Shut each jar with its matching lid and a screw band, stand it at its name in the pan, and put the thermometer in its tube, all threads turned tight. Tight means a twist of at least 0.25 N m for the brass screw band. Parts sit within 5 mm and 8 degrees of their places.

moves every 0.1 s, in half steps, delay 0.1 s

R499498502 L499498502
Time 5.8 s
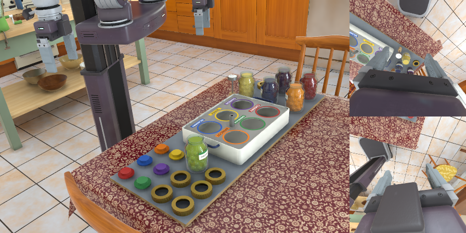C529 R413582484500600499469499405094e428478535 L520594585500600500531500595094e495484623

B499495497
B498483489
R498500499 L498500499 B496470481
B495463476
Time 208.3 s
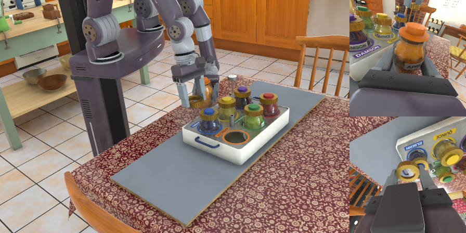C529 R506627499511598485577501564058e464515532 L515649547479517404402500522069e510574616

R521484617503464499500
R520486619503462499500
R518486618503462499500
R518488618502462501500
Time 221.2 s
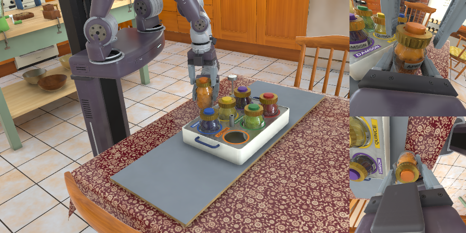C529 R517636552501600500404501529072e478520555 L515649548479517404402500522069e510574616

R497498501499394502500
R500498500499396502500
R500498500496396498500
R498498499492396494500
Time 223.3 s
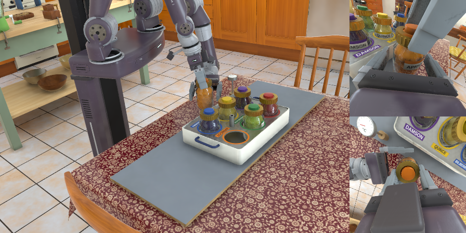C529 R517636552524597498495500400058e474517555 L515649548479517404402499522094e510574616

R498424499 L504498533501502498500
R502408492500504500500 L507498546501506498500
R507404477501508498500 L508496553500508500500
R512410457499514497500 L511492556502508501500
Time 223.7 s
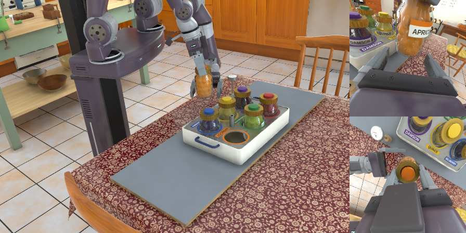C529 R518620551524597498494500400058e464509555 L517649555476518405403500524094e512573620

R517426433498520499500 L516486554505504498493
R522446413498526499500 L519478552508500497500
R528466400499528497500 L523474549511494496492
R530482392499528497500 L526468542512488497500
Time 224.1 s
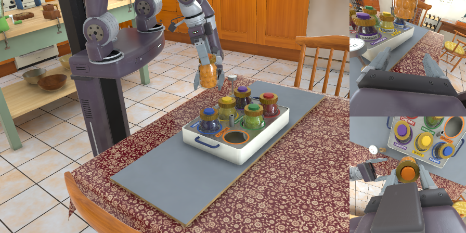C529 R522607535523597495478500402058e457504551 L521646567475522406403500525079e515569628

R530492388499528497500 L529464536514480498492
R530494388498528499500e516512472 L534462532516468499500e483428521
R527494389498526499500e515516474 L535464528516458499494e475428515
R530496388498524499500e515518474 L534466521515452501500e471432506
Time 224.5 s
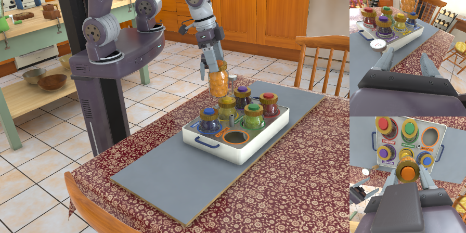C529 R528606512522597490459500409058e463508542 L528639575494533406400500507065e512556634

R530502388500520500500e518522471 L537468516513450500494e467440495
R531510390500518500500 L539472510513450502500
R527528402500516500500 L540476499512456503497
R522548417499514497500 L538480485509464504500
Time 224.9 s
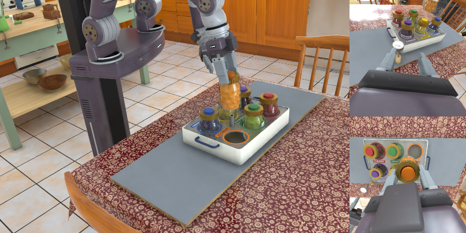C529 R534609489520597487447500415058e470516531 L536633578527542413404500471056e504543634

R514558444 L530486479505474503500
R506556474498504499500 L518492482502486501500
R500540496e512522490 L508494488500494500500e505496485
R499518502 Le510498489
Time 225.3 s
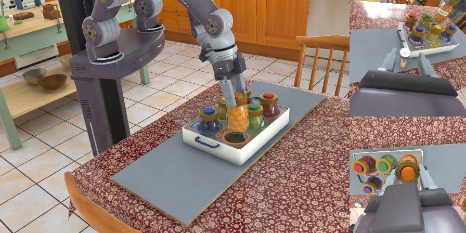C529 R537621479520597486442500418058e477527522 L542630573539546420410499456056e499538630

L500498500
hold
R498496504
hold
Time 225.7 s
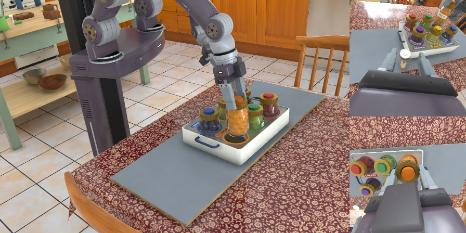C529 R537623479520597486442500418058e478528521 L542630572539546420411499455056e500538628

hold
R499494502
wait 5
Re504486497
R498492504
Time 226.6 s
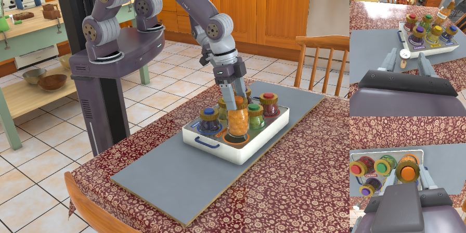C529 R537623479520597486442500418058e478528521 L542630572539546420410499455056e500538628

hold
hold
hold
R493516501
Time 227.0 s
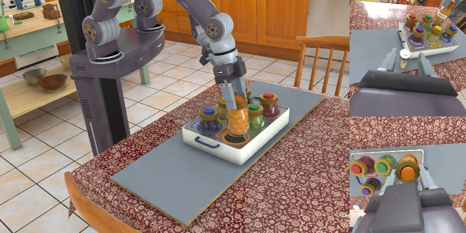C529 R537623479520597486442500418058e478528521 L542630572539545420410499455056e500538628

R490536502
R492548503
R497548501
R498546504501500498500
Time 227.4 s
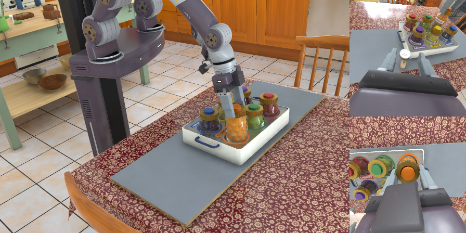C529 R536632479519597485442499418058e480531520 L542630572539546420410499455056e500538628

R499536502
R498524504 L498498504
R498514504
R498506504
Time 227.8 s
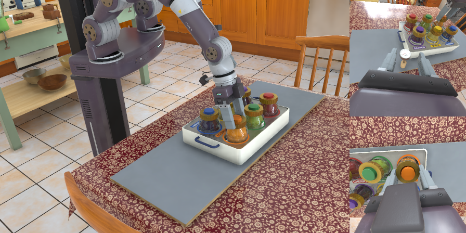C529 R536640479520597486442500418058e482536518 L542630573539546420410499455056e500538628

R499502502500500500514
hold
hold
hold
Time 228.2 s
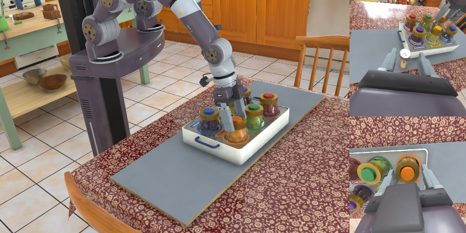C529 R536641479520597485442500418072e483537518 L542630573539545420410499455056e500538628

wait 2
R496472503
R492446503502502501500
R475430506502504501500
R450432511500506500500
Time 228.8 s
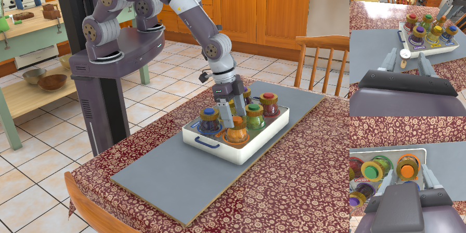C529 R536636479520597486442500419072e481534519 L542630573539545420410499455056e500538628

R428442516500508500500
R413454518500508500500
R404470520502510501500
R399480520501512503500
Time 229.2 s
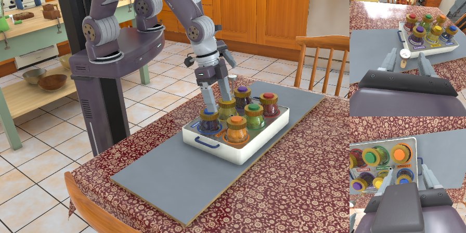C529 R522623482520597485438500422072e470520523 L542630573539545420410499456056e500538628

R398490522501514503500
R400496523499514502500
R420498519500512500500
R443498512502510501500
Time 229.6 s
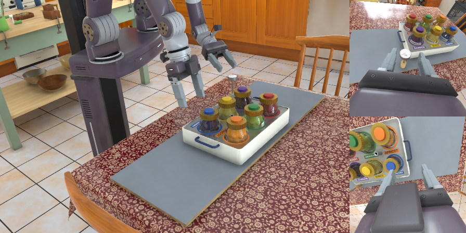C529 R502621486518597483431500428072e458512528 L542630573539545420410499456056e500538628

R468500507
R485500504
hold
hold
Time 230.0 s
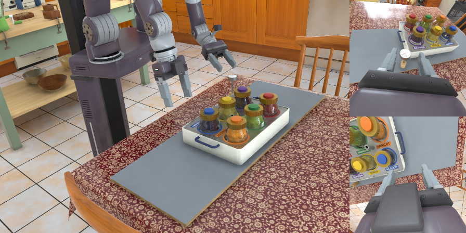C529 R494621488517597483428501431072e454510530 L542630573539545420410499455056e500538628

hold
L506514492501502498500
L512530484
L515536478
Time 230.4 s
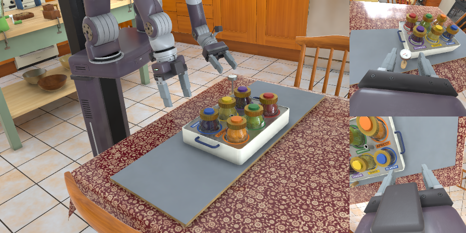C529 R493621488517597483428501431072e454510530 L543632571539546420410500456056e501539628

L515534478498498499500
L513526482498496499500
R497498501 L509518486500496500500
Re501500498 L503508493e490514497
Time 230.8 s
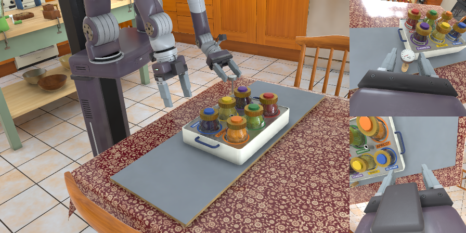C529 R494621488517597483428500431072e454510530 L547639567540545420411500455056e505547624

L501502498
hold
hold
L499500502501500498469
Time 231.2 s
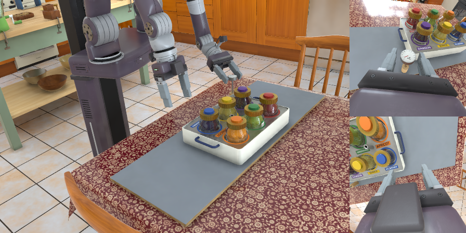C529 R494621488517597483428501431072e454510530 L547640566541545421411500454056e503549624

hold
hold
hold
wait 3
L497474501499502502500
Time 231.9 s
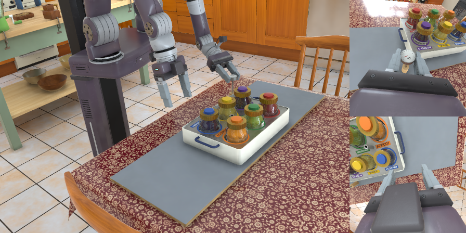C529 R494621488517597483428500431072e454510530 L547640566541545421411501454036e503549624

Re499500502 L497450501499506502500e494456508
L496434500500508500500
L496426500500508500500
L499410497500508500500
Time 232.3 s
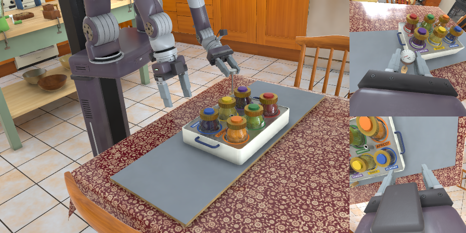C529 R494621488517597483428500431072e454510530 L546632566538545420410500457037e502541625

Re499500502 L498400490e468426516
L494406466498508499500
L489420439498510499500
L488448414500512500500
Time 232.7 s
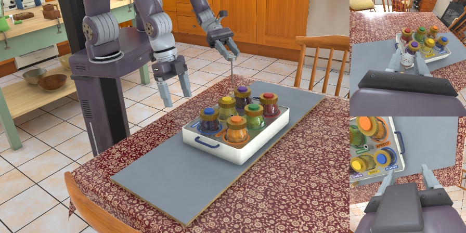C529 R494621488517597483428500431072e454510530 L546613563534545418408500462036e495527628

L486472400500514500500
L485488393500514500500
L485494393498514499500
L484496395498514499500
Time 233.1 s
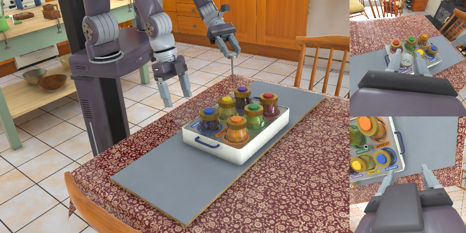C529 R494621488517597483428500431072e454510530 L543606542527546415404500470036e494525620

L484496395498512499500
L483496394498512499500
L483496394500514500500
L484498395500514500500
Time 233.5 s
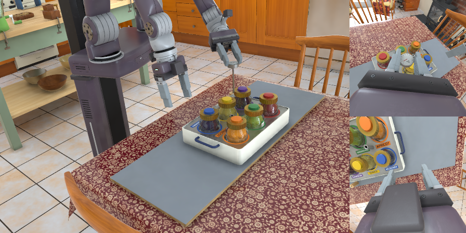C529 R494621488517597483428500431072e453510530 L540605519518545413402500479036e497531608

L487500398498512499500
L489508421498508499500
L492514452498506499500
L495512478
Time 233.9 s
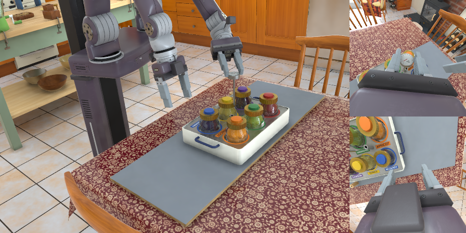C529 R494621487517597483428500431072e453510530 L537606498511546412401500488036e499538595

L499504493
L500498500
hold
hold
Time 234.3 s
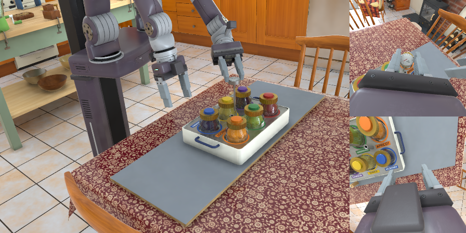C529 R494621488517597483428501431072e453510530 L536608494510545411401501489036e500541593

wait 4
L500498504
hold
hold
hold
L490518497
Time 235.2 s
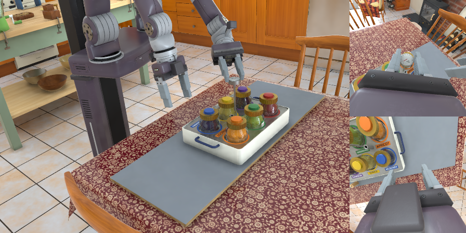C529 R494621488517597483428501431072e453510530 L537608494510545411401501489036e500541593

L483534494
L486536493
L490530497
L492538503
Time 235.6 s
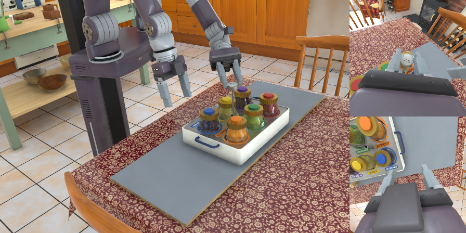C529 R493620488517597483428501431072e453510530 L535612492511543411401502489036e499544592

L495544506
L497546507
hold
hold
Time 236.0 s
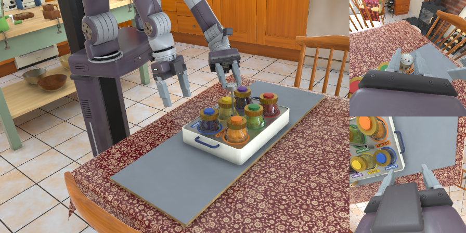C529 R493620488517597483428501431072e454510530 L534612492510541409401502490036e499547591

hold
L498542508
L498534508
L497524507
L497518505
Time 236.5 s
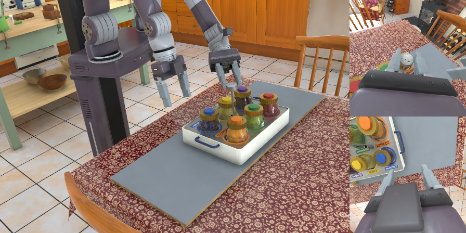C529 R493621488517597483428501431072e454510530 L534612492510541410401502490036e499546591

L497512505
L497510507
L497506507
hold
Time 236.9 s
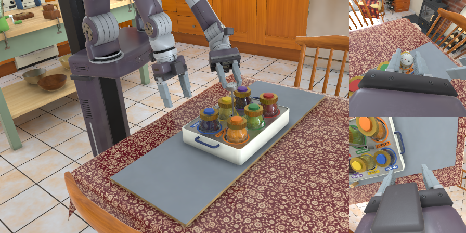C529 R494621487517597483428501431072e453510530 L534612492510544411401501489036e499545591

L497504505
L498504504
L496504503
L495502502
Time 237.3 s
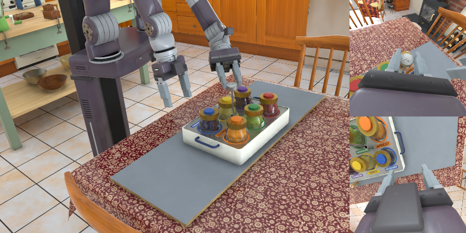C529 R494621488517597483428501431072e453510530 L534612492510544411401501489036e499545591

L493502501
L494502504
L498498504
L501498503502500501500
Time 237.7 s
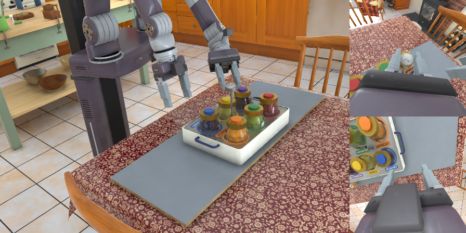C529 R494621487517597483428501431072e453510530 L533613492510545411401501489036e499544591

L501500503504500500500
L498504504506498501500
L497506505508498502500
L497506505510500503500
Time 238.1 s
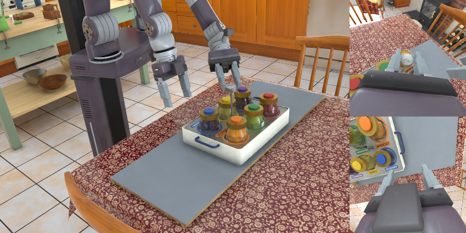C529 R493621487517597483428501431072e453510530 L533613492510548413401500489036e499544590

L497504505507500503500
L497502505507500503500
L497502505
L497504505506500501500
